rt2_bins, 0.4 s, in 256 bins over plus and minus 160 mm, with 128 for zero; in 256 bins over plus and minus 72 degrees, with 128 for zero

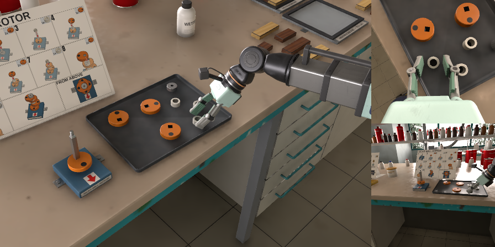R 319 -647 926, 55 -32 -77, -50 -87 0, 46. Base. Camera 994 -50 1746, -53 -50 -69, -72 70 4

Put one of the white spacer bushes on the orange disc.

0 128 128 127 129 128 128 211 128 128 128
